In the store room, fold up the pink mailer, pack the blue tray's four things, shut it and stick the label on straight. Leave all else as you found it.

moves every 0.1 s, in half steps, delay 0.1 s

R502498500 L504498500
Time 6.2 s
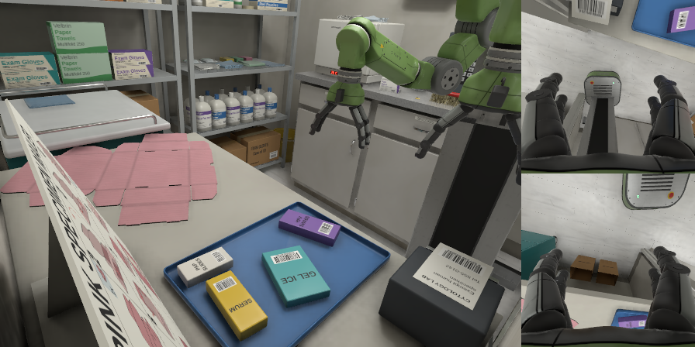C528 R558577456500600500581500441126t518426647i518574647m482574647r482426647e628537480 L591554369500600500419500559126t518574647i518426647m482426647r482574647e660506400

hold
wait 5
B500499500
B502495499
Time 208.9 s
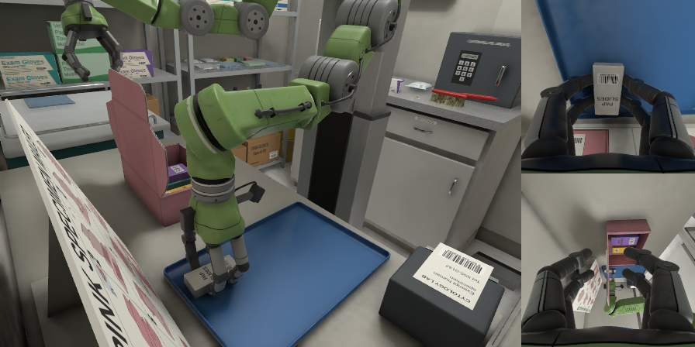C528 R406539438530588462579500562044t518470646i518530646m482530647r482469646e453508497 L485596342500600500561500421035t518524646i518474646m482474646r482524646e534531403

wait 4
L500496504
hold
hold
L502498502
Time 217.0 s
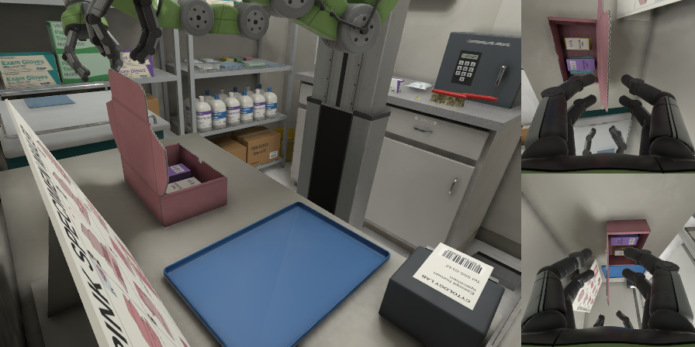C528 R406539439530588462579500562044t518470646i518530646m482530647r482469646e453508497 L437522401486598489423483438036t518526647i518474647m482474647r482526647e512492430

L495546494t500495500i500505500m500505500r500495500
L500548496502500498500t500495500i500505500m500505500r500495500
L504540500t500495500i500505500m500505500r500495500
L504526500502500498500t500495500i500505500m500505500r500495500
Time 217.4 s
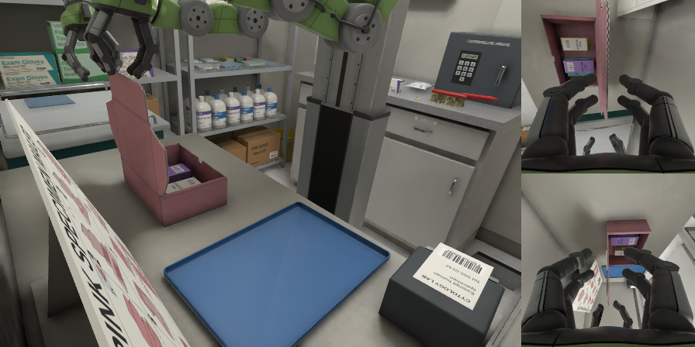C528 R406539439530587462579500562044t518470646i518530646m482530647r482469646e453508497 L436530400487599490423484439029t518522647i518477647m482477647r482522647e513495430

L504514500502500498500t500495500i500505500m500505500r500495500
Lt500495500i500505500m500505500r500495500
Lt500495500i500506500m500506500r500495500
Lt500495500i500506500m500506500r500495500
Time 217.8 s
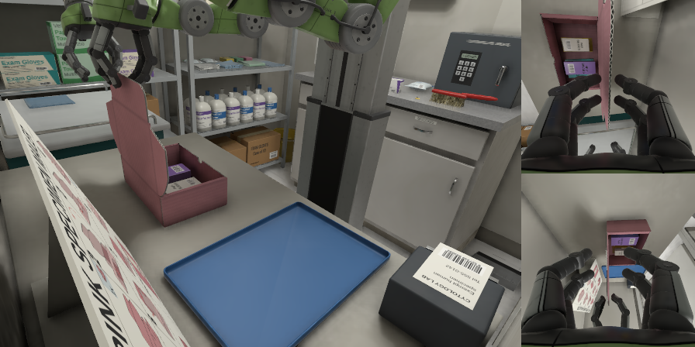C528 R406539439530587462579500562044t518470646i518530646m482530647r482469646e453508497 L436534400489599491422486439017t518516647i518483647m482483647r482517647e512496430

Lt500495500i500506500m500506500r500495500
Lt500495500i500506500m500506500r500495500
Lt500495500i500506500m500506500r500495500
Lt500495500i500506500m500506500r500494500
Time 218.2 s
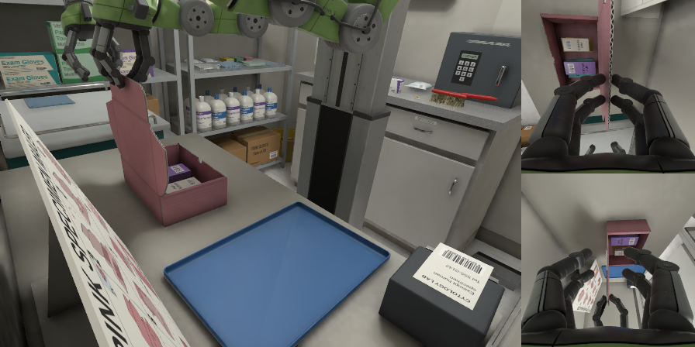C528 R406539439530587462579500562044t518470646i518530646m482530647r482469646e453508497 L436534400489599491422486439004t518510647i518490647m482490647r482511647e512496430

L506500503493500511500t500499500i500501500m500502500r500494500
L511504507479500528500t500494497i500509496m500509496r500492496
L517506510468500541500t500485491i500522487m500522487r500480488
L519508512462500546500t500476486i500533478m500533478r500468479
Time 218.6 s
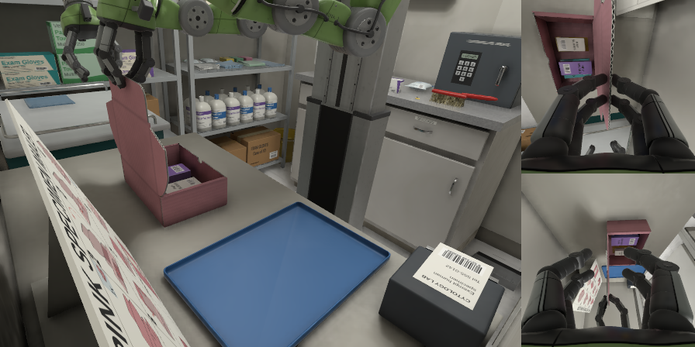C528 R406539438530587462579500562044t518470646i518530646m482530647r482469646e453508497 L436534400481597485424475440000t518508647i518492647m482492647r482508648e517502432

L517510510463500548500t500474484i500534476m500534476r500466476
L513514509463500548500i500533478m500533478
L511520507461500548500
L513526507461500550500t500475485
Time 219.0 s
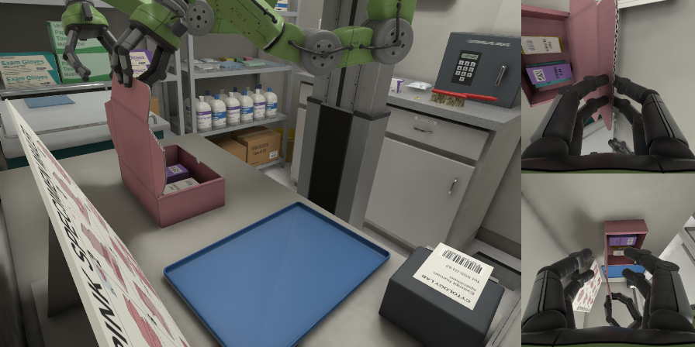C528 R407539439530587462579500562044t518470646i518530646m482530647r482469646e453508497 L438535402452579462438438451000t518507646i518494645m482494646r482508646e534523441

L513532509461500550500m500532479
L513540509463500550500
L511546507464500546500
L509554505466500542500
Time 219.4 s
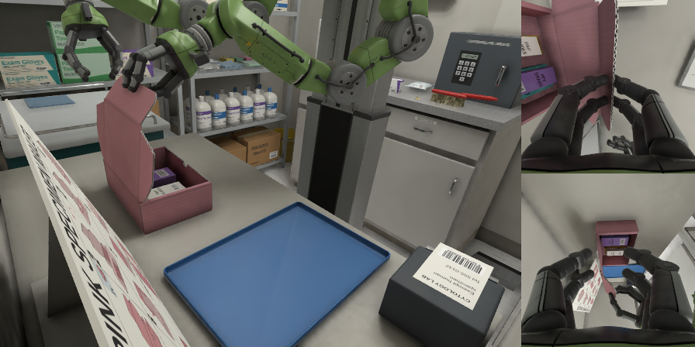C528 R406539439530587462579500562044t518470646i518530646m482530647r482469646e453508497 L440539403431546444464411472000t518507646i518495645m482495645r482508646e554540448

L504560502473502535500i500531480r500466477
L500562498482502524500
L498550498491502513500
L500530498496502504500i500533478m500534477r500468479
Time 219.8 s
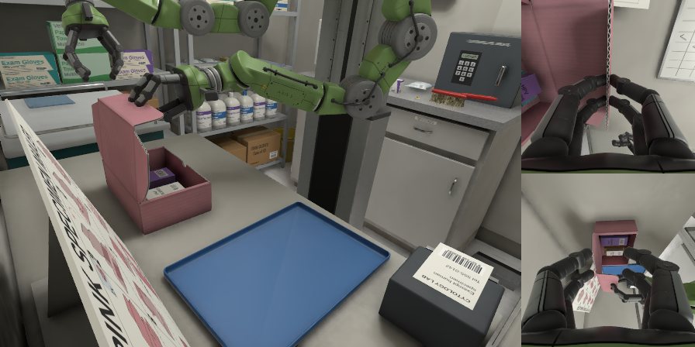C528 R407539439530588462579500562044t518470646i518530646m482530647r482469646e452508497 L440548403423516438487401490000t518506646i518494646m482494646r482506645e565548449

L506504503502502498500i500535476m500535476
L517480510507500489500
L522464516514500480500t500488494i500519490m500519490r500483491
L522456514521500474500t500501500i500501500m500500501r500500501
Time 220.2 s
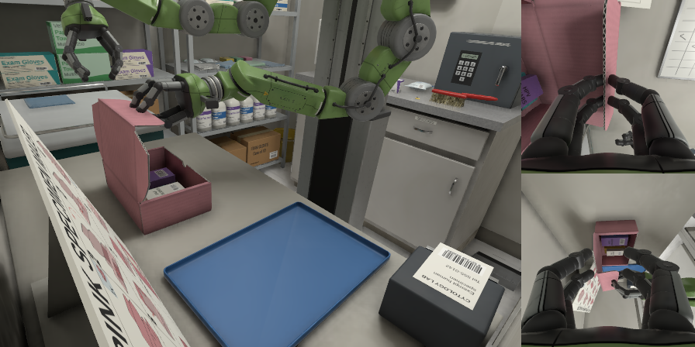C528 R406539439530587462579500562044t518470646i518530646m482530647r482469646e452508497 L441549404423516438487401490000t518505645i518493647m482493647r482506645e566548449

L522456514525500471500i500499500m500499500r500501500
L522456516525500469500t500501500i500498500m500498500r500501500
L527458523521502472500t500499499i500500499m500500499r500498498
L535454531518502478500t500499499i500500499m500500499r500499499
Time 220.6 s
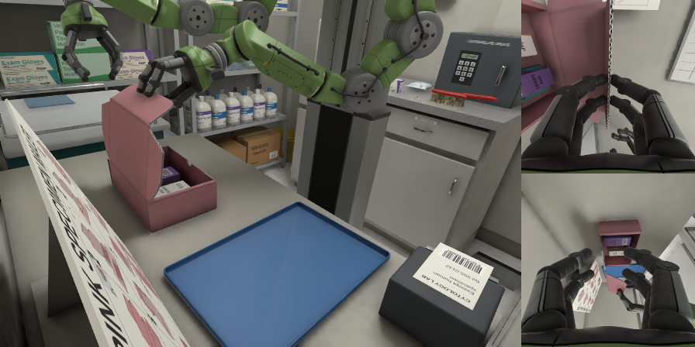C528 R406539438530588462579500562044t518470646i518530646m482530647r482469646e453508497 L445541407429540443469408475002t518508646i518491647m482491648r482508646e563543449

L535462527511500487500t500506499i500493499m500493499r500506499
L522476514t500515500i500486499m500486498r500515500
L508492503502500498500t500519501i500483499m500482499r500519501
Lt500511501i500489500m500489500r500512501
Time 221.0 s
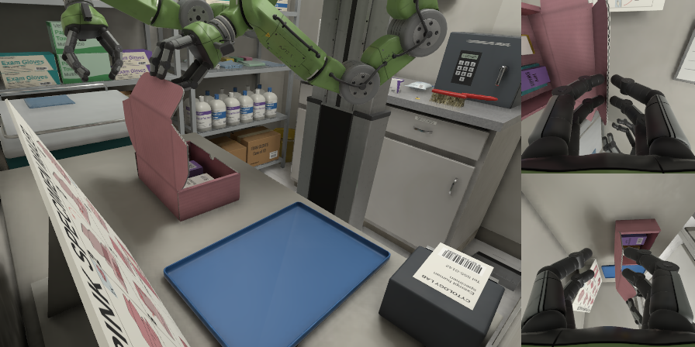C528 R406539439530587462579500562044t518470646i518530646m482530647r482469646e453508497 L451534412433552447459415468013t518514645i518485646m482485646r482513645e561538449

Lt500504501i500496501m500496501
hold
Li500501500
L510498497502500500500
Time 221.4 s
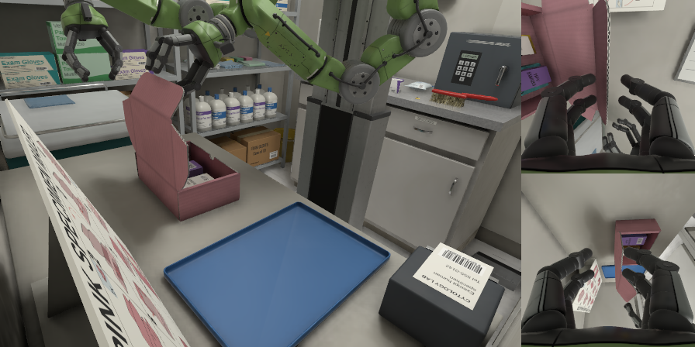C528 R406539438530588462579500562044t518470646i518530646m482530647r482469646e453508497 L451534412433553448458415467035t518525646i518474647m482474647r482525646e561538449

L536498478512500495500
L566496457523500492500
L587492443531502489500
R504498500 L592494440533502489500
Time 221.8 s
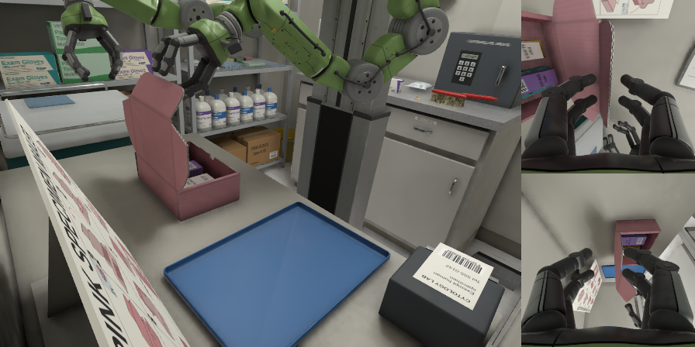C528 R406539439530587462579500562044t518470646i518530646m482530647r482469646e453508497 L457534408435559452456419461034t518525647i518475646m482475647r482525646e564537449

L592494438535502488500
L586496437537504486500
L566500433538506482500
L539506430542510478500
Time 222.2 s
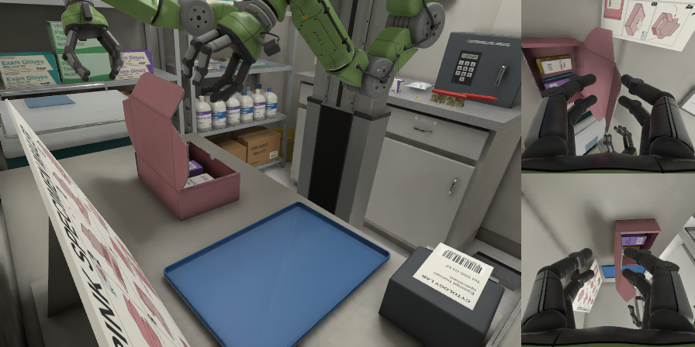C528 R407539439530588462579500562044t518470646i518530646m482530647r482469646e453508497 L476534396439573470449435444034t518525647i518475646m482475647r482525646e567534447

L507510427546514475500
R502500500t500501500i500499500m500498500r500501500 L484512425548518475500e414444382
R514506497t500505500i500495500m500495500r500504500 L473514428546518475500
R529514493 L469516433546518475500
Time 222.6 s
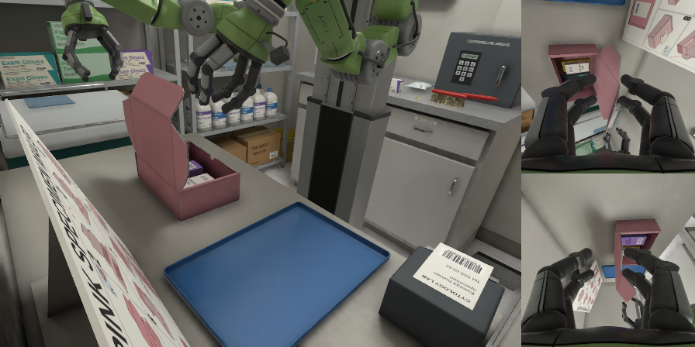C528 R406539439530588462579500562044t518470646i518530646m482530647r482469646e453509497 L479536382451587502434464434034t518525647i518475646m482475647r482525646e553523430

R542520494500498500500r500504500 L472518445540516478500
R546522495t500502499i500496499m500496499r500504499 L476520458534514482500
R542520496t500500501i500500501m500499500r500500501 L482526480523508488500
R534516497t500499500m500501500r500501500 L484530500
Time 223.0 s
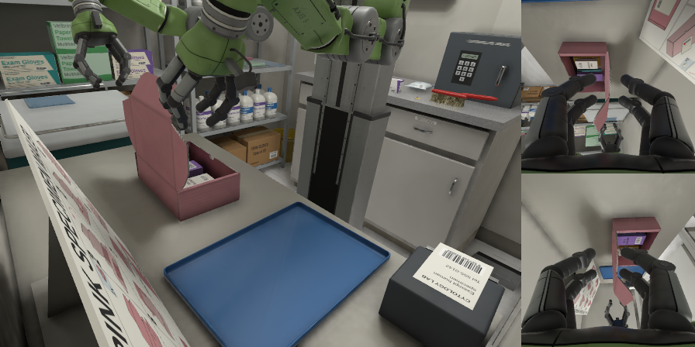C528 R413543437530588462578500562034t518475646i518525646m482525646r482474646e458514497 L473541371467588534423495436034t518525647i518475646m482475647r482525646e539508408

R522508498t500500501i500500501m500501501r500500501 L491528509
R510502501m500501500r500501500
hold
L500500502
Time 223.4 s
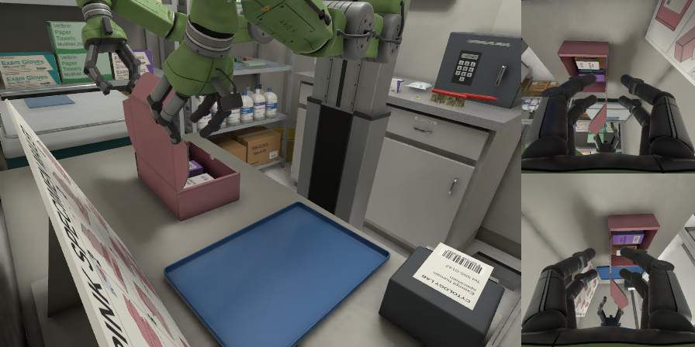C528 R418545436530588462578500562034t518475647i518525647m482525647r482474647e461517497 L470545371470587538422500437034t518525647i518475646m482475647r482525646e537508406

hold
R508510499502500498500 L501510506502502498500
R520524498503500494500t500502499i500498499m500499500r500501500 L500524516504502496500t500499500i500501500m500502500
R525536493t500505499i500495499m500495500r500505500 L496536522504502496500t500495500i500505500m500505500r500496501
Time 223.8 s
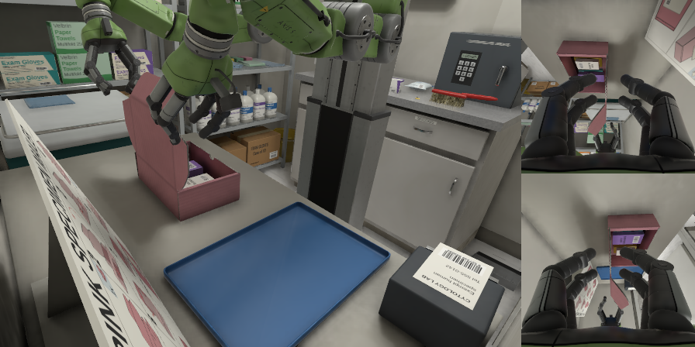C528 R418546436531588463578499562034t518475647i518525647m482525646r482474647e461517497 L470546371470587538422501437034t518525647i518475646m482475647r482525646e536508406

R523540488502500498500t500505500i500494500 L490540523m500506500
R517536486t500504500r500505500 L490536521t500495500i500505500m500506500r500496500
R513528489t500504500i500496500m500495500r500505500 L492530517t500495500i500505500m500505500r500494500
R510518495t500505500i500495500r500505500 L497518510t500495500i500505500m500506500r500494500
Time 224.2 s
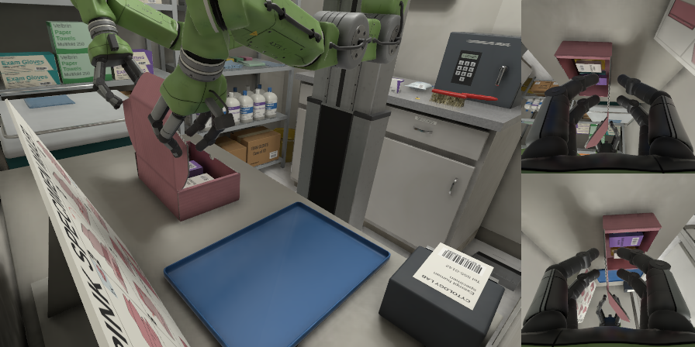C528 R422554433533587464578496563023t518480647i518520647m482521646r482479646e463522496 L468554375472587540421503438025t518520647i518480646m482480647r482522647e536513408

Rt500505500i500495500m500496500r500505500 Lt500495500i500505500m500506500
R502500502t500505500i500495500m500495500r500505500 Lt500495500i500505500m500506500r500494500
Rt500505500i500495500r500505500 Lt500495500i500505500m500506500r500494500
Rt500505500i500495500m500495500r500505500 Lt500495500i500505500m500506500r500494500
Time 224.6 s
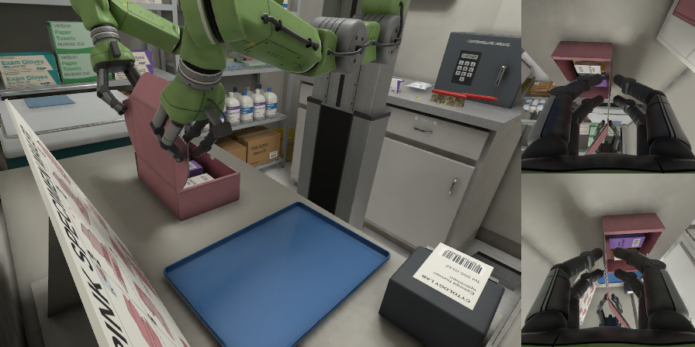C528 R423557432533587464578496562013t518486647i518515647m482516646r482485647e464524496 L468556376472587540421503438013t518514647i518485646m482487647r482516647e536515409

R502498502t500505500i500495500m500495500r500505500 Lt500495500i500505500m500506500r500494500
Rt500505500i500495500m500495500r500505500 Lt500495500i500505500m500506500r500494500
Rt500499500i500494500m500495500r500505500 Lt500499500i500505500m500501499r500494500
Rm500495500r500505500 Lt500501500i500505500m500501499
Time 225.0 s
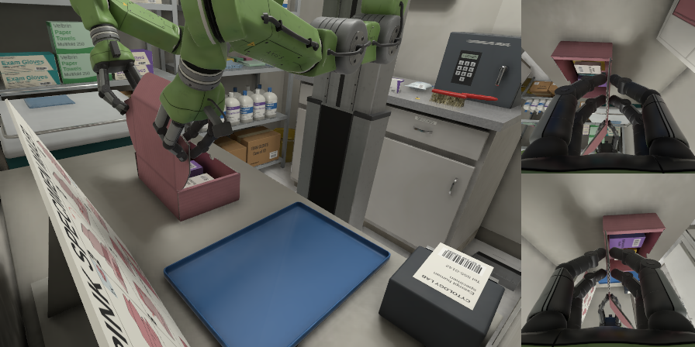C528 R423556432533587464578496562002t518491647i518509647m482511647r482490647e464524496 L468556376472587540421503438002t518508647i518491647m482492648r482509647e536515409

Ri500499499m500495500r500501499 Lt500495498i500506498m500509496r500493497
Rt500506498i500493497m500495498r500507497 Lt500488495i500513493m500519492r500486492
Rt500513495i500485492m500487493r500515492 Lt500482491i500520488m500526486r500478487
Rt500518492i500478488m500479488r500523488 Li500521488m500526486r500477487
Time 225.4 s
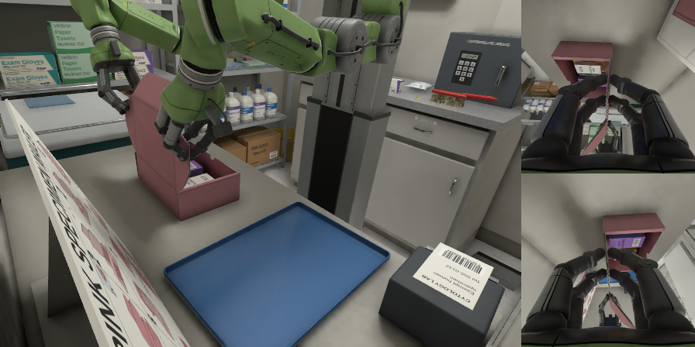C528 R423556432533587464578496562001t518490647i518506647m482507647r482491647e464524496 L468556376472587540421503438000t518508647i518493647m482492647r482507647e536515409

R502498502500502500500i500477487m500479488r500524487 L502498502500498500500
R507498505500516500500r500523488 L507498505500484500500
R515496511500538500500m500479488r500522488 L513496511498462500500
R522496514500552502500 L518496518498448500500
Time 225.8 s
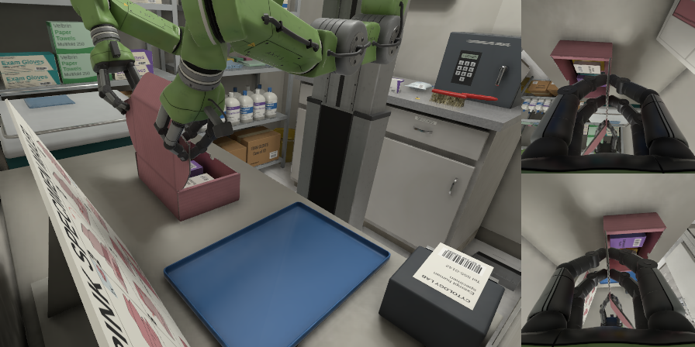C528 R423557432531587463581496559000t518492646i518506646m482507646r482493646e465525497 L468556376471587539424503435000t518507646i518493646m482493647r482506647e537516410

R525496513500556502500 L518496520498444500500
R525498510500556502500 L516498520498444500500
R523500506500556502500 L512498521498444500500
R522500504500556500500 L508500521500444500500
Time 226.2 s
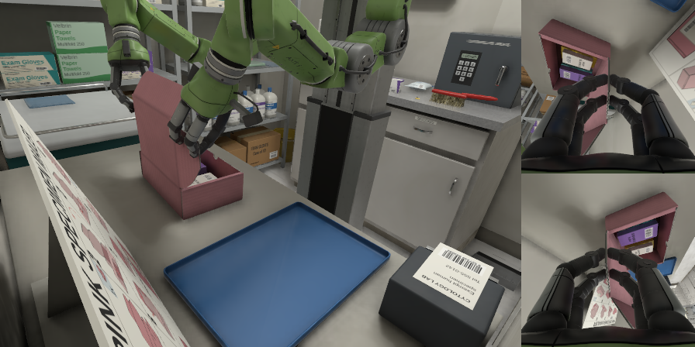C528 R427556434514588454597498525000t518492647i518505646m482507646r482494646e475536503 L471556379458588523453501412000t518507646i518494646m482493647r482506647e545526419

R522500504498556500500 L506500523500444500500
R524500502498556502500 L507500525498444502500
R526498499498556502500 L507498525498444502500
R526500497498556502500 L505500526498444504500
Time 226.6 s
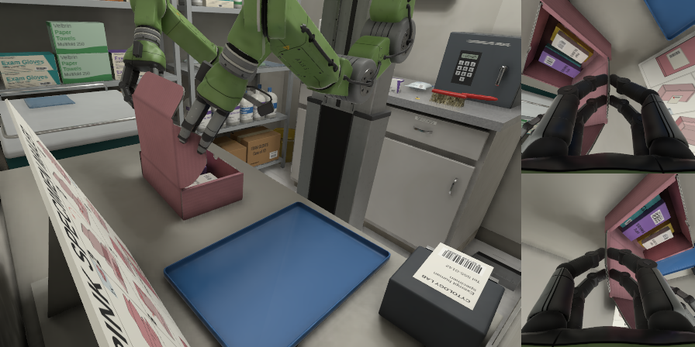C528 R430556435494588453599500486000t518492647i518505646m482507646r482494646e485542506 L472556383452588504491500400000t518507646i518494646m482493647r482506647e551534430

R524500496496556502500 L500500524498442504500
R523500494496556502500 L498502524498442504500
R523500494494558503500 L498502524499444506500
R526504495491554507500 L503504526497448510500
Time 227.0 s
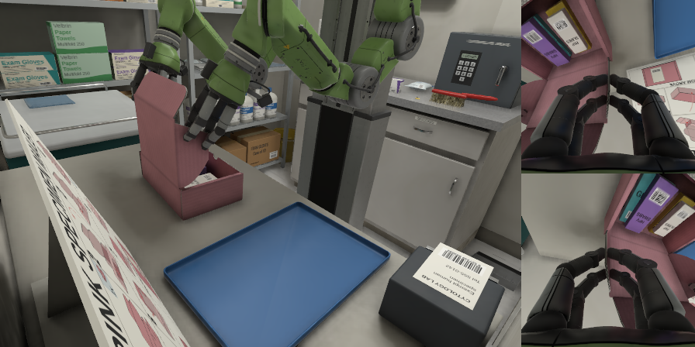C528 R435557434474587458586501449000t518492647i518505646m482507646r482494646e493546508 L472556387453587483531499405000t518507646i518494646m482493647r482506647e556539438

R528506501485548512500 L507508527494452517500
R531512507480538518500 L515512529488460523500
R531516513476528523500 L521516528485472528500
R532522519475518527500t500517491i500479488m500479489r500520489 L525522526481484532500
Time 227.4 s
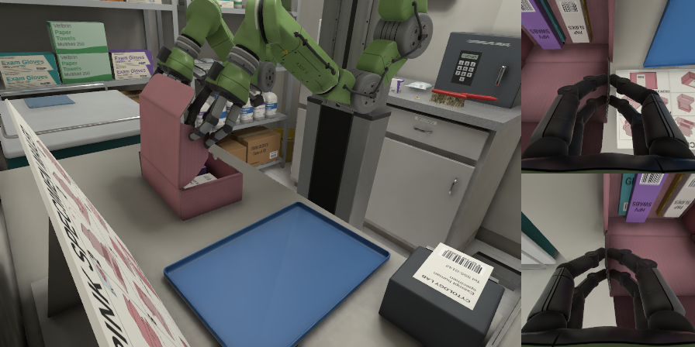C528 R439558434454580462564501423000t518492647i518505646m482507646r482494646e501550513 L473558392453580463560499420000t518507646i518494646m482493647r482506646e563543446

R530526521473508529500 L527526523477492532500
R528530523471502533500 L528530521473498535500
R527534523471500535500 L528534521472500537500
R524538522472500537500 L528538519472500537500
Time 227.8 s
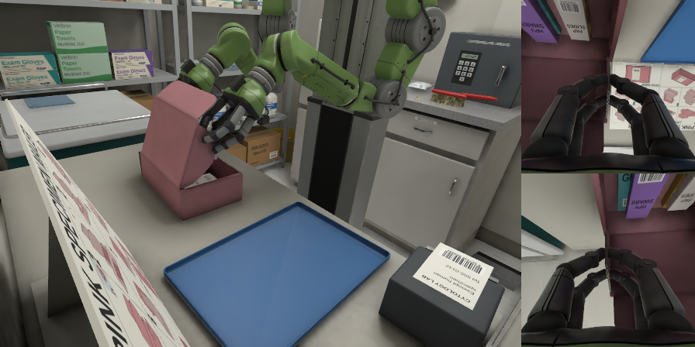C528 R445562437436562453558498418000t518492646i518505646m482508646r482494646e511554532 L477562396440561448566501425000t518507646i518494646m482493647r482506646e583548454

R522540520471500535500 L526540517474498537500
R520542516471500533500 L522540514475500535500
R516542515473500531500 L515538513475500533500
R511538511477500527500 L511536509479500528500
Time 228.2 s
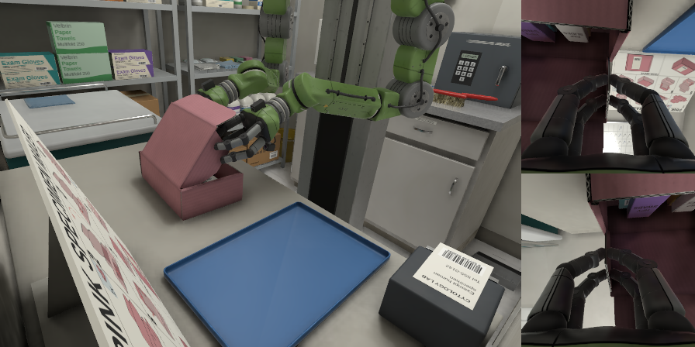C528 R449569441424535444558497419000t518492646i518505646m482508646r482495646e515553550 L482569400428534439566503425000t518507646i518494646m482492647r482506646e601548458

R509532509482500522500 L507530507484500524500t500486493i500518491m500523488r500481489
R505522506487500515500m500477488r500519490 L504518504489500515500t500494497i500508496m500511495r500491495
L502508502495500509500t500501500i500500501m500499500r500499500
R500502502498500502500 Lt500501500i500499500r500501500
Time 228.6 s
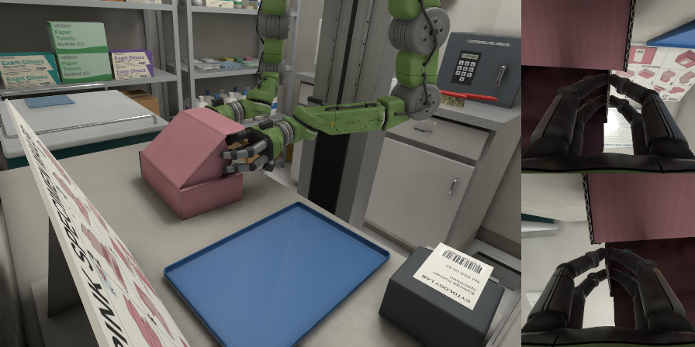C528 R451574442421515441560496420000t518492646i518505646m482508646r482494646e514552554 L484574401424515437565503424000t518507646i518494646m482493647r482506647e605549457

Lt500501500i500498500m500498500
Lt500501499i500498499m500498499r500501499
Lt500503499i500496499m500496499r500503499
R500500500 Lt500507499i500493500m500493499r500509499
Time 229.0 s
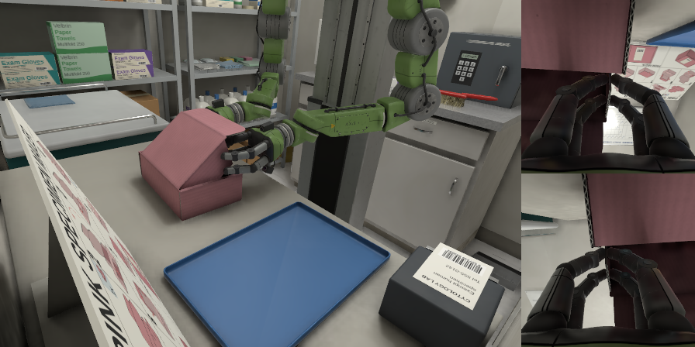C528 R451574442421514440560496420000t518492646i518505646m482508646r482494646e514552554 L484575401424514436565504424003t518511647i518492646m482490647r482508647e605549457

Lt500507500m500494500r500508500
Lt500503500i500495501r500505500
Lt500501501i500496501m500498500r500503501
L502500502t500503500i500494501m500495500r500505500
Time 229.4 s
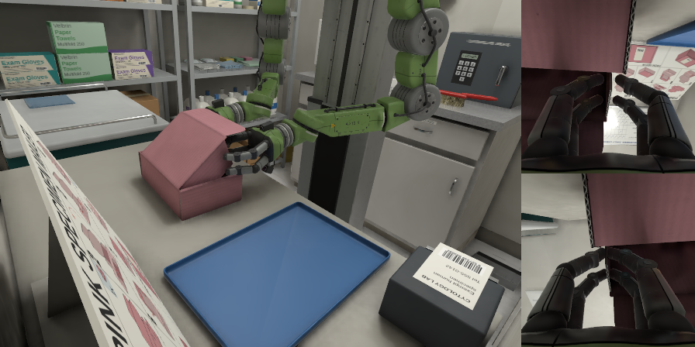C528 R451574442421514441560496420000t518492646i518505646m482508646r482494646e514552554 L484574401424513436565504424016t518517646i518486646m482484647r482516646e605549457

L507498505m500496500
L515496513t500503500
L526494521
L535494531
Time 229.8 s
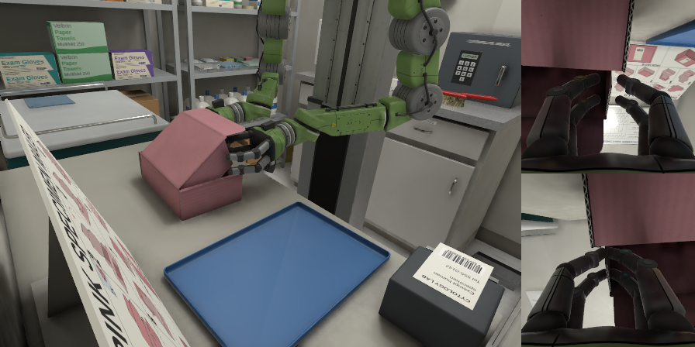C528 R451574442421514441560496420000t518492646i518505646m482508646r482494646e514552554 L485574402424513436565504424024t518520646i518480647m482480647r482520646e606549457

L544492538
L535494531
L518496514
hold
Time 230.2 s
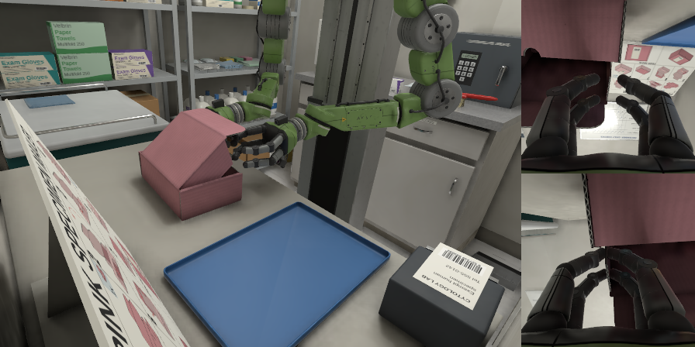C528 R451574442421514441560496420000t518492646i518505646m482507646r482494646e514552554 L493573409424514436565504424025t518520647i518480647m482480647r482521646e615545451

L498500500500500500500
hold
hold
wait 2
R498500498 L498500498
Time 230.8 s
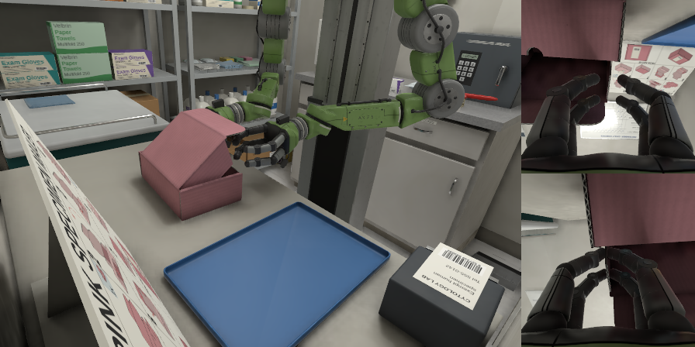C528 R451574442421514441560496420000t518492646i518505646m482507646r482494646e514552554 L493573409424514436565504424025t518520647i518480647m482480647r482521646e615545451

hold
L498500500
Ri499480489
hold
L510496499499502494500t500504500i500496500m500496500r500504500
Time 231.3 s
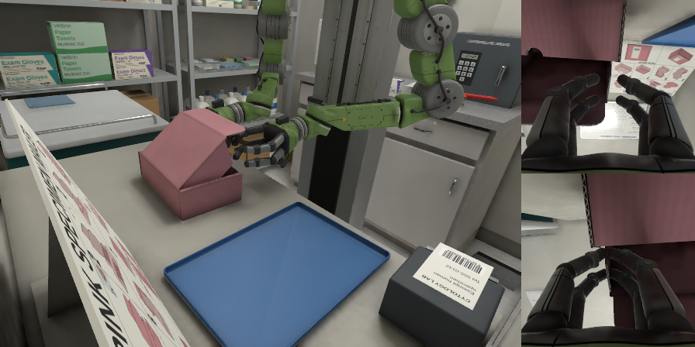C528 R451574442421514441560496420000t518492646i518505646m482507646r482494646e514552554 L493573409424514436565504424025t518520647i518480647m482480647r482521646e615545451

L538482494499506474500t500509500i500490500m500491500r500509500
L561468492500510456500t500512500i500488500m500488500r500512500
L562456496497514452500
L546454499495516454500
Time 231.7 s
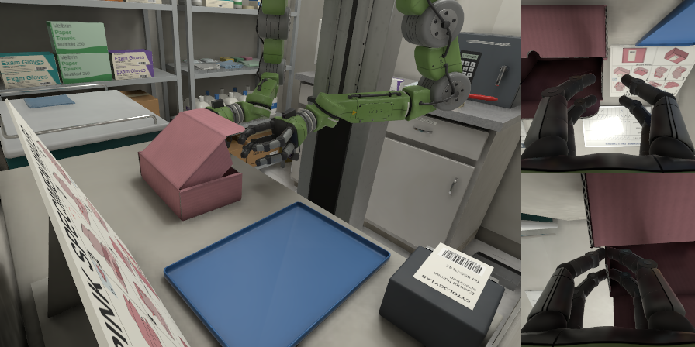C528 R451575442421514441560496420000t518492646i518505646m482507646r482494646e514552554 L500570408425526439562494422041t518528647i518472647m482473647r482528646e621540457

L528454503495518454500
L509450509497524448500
L492442517494530442500
L480438522494534436500
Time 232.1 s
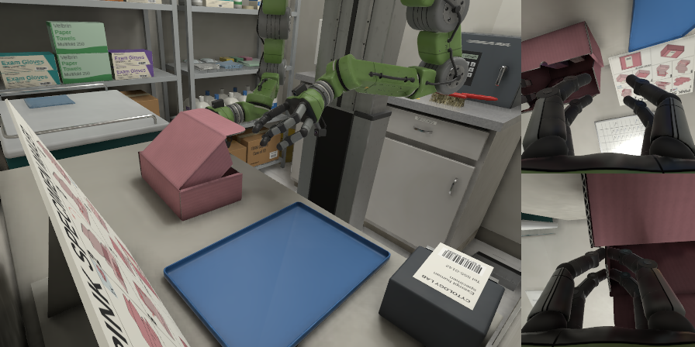C528 R451574442421514441560496420000t518492646i518505646m482507646r482494646e514552554 L507561409431549447546473415050t518533647i518467647m482467647r482533646e622534469

L472440523493536434500
L458448524498540436500
L446462526500546440500e333508441
L432474527504550443500
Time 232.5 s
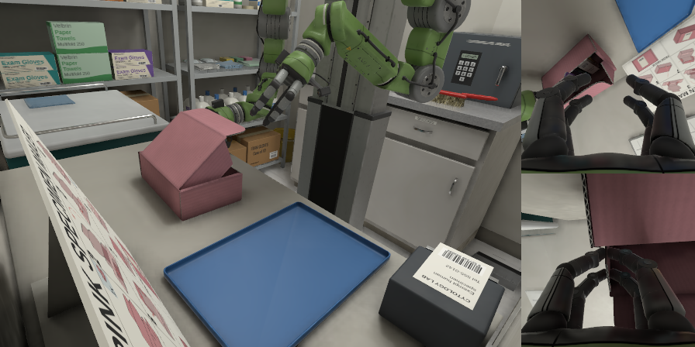C528 R451574442421514441560496420000t518492646i518505646m482507646r482494646e514552554 L502550414446574460508457410050t518533647i518467647m482467647r482533646e601538459

L422484526505550447500
L422492524505548449500
Rt501518490i499480489m499478488r499520489 L426498524505548453500
Re500502500 L434508523508544461500e399446476
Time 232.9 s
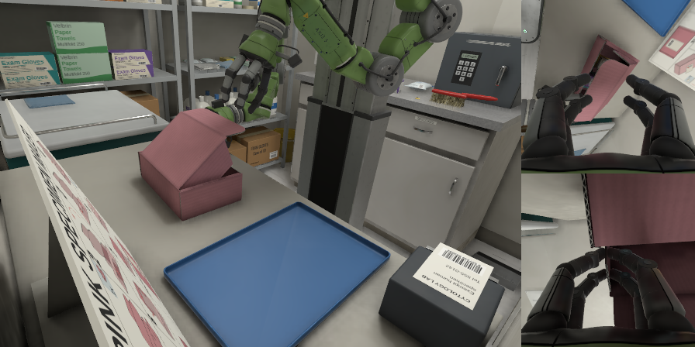C528 R451574442421514441560496420000t518492646i518505646m482507646r482494646e514551554 L488547419468592478461466414050t518533647i518467647m482467647r482533646e570531450

Ri499480489m499479489r499520489e500504500 L440518520509540469500e412466481
L447528517510534477500e424482486
Rt500515492i499482491m499482491r499517491e500502500 L453534515508530481500e438486488
Rt500506497i500492497m500492497r500507497 L461532512507524485500
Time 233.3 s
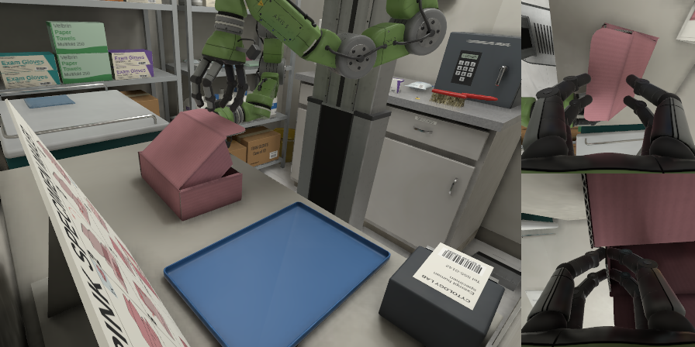C528 R451575442421514441560496420000t519492646i518505646m482508646r482494646e514552554 L476550424487599491432484428050t518533647i518467647m482467647r482533646e551522445

Rt500499500i500501500m500501500r500499500 L469528509507520487500
R502500502t500499500r500499500 L481518506505512493500
R507498505500502500500t500499500i500502500m500501500r500498500
R519496512t500498500i500502500m500502500r500498500
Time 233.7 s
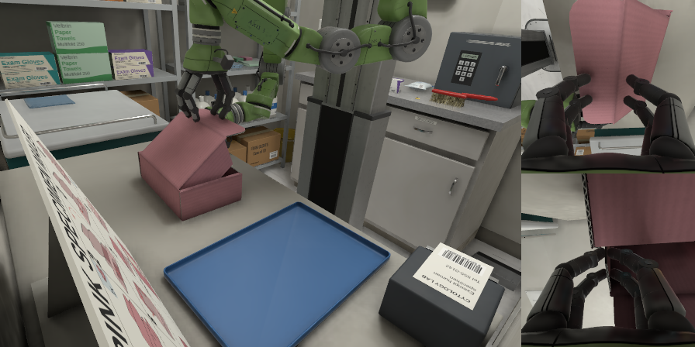C528 R451575442421514441560496420001t519490647i518507646m482509647r482492647e514552554 L469556426496600497422495438050t518533647i518467647m482467647r482533646e542520444

R532494521t500496500i500504500m500504500r500495500
R543490530t500489500i500511500m500510500r500489500
R548490537t500498500i500503500m500501500r500498500
R522486554518496500500t500496500i500506500m500504500r500495500
